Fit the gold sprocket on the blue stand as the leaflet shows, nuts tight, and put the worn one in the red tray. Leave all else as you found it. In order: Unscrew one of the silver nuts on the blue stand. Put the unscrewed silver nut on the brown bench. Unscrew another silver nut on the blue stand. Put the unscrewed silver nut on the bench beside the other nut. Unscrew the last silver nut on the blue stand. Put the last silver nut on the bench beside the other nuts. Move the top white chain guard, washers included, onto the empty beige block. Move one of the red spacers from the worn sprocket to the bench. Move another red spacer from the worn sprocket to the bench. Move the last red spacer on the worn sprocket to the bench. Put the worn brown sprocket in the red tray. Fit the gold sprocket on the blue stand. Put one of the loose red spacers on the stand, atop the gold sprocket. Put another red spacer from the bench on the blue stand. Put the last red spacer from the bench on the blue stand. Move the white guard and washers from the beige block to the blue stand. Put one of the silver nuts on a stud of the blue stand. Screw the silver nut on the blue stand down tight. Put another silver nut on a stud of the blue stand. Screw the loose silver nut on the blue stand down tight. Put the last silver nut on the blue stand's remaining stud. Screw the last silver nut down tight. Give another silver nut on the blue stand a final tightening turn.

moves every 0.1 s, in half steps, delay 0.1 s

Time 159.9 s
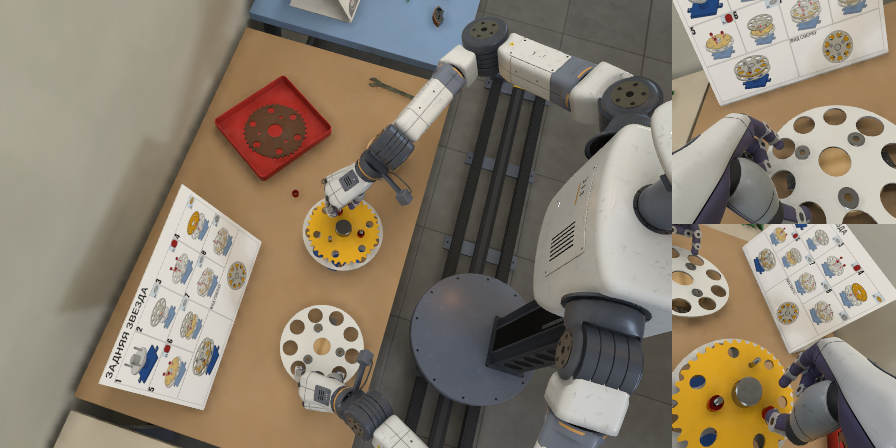C570 R514796368500600500408500460016t515525625i515568625m507543574r490540566l478539560e591743440 L504821277504594534599500488049t515497624i515410625m506457574r490460566l478461559e583751202

R415500572502540501500
R417506573502540501500
R419520570502538501500
R434548558502530501500e477510469
R457580535e487524468
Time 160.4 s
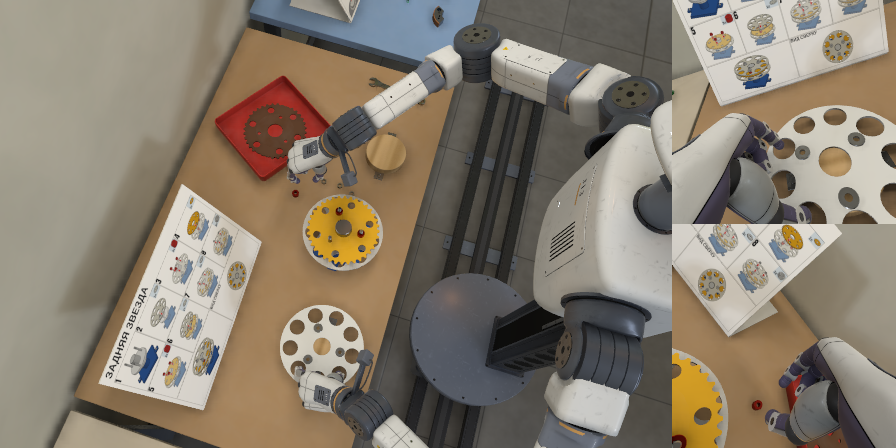C570 R493797387501600500400501494016t515525625i515568625m507543574r490540566l478539560e585744435 L504821277504594534599500488049t515497624i515410625m506457574r490460566l478461559e583751202

R482600514e496536469
R495606504e502542471
R500590500501500503500e502538473
R501570498e502528478
R501542498
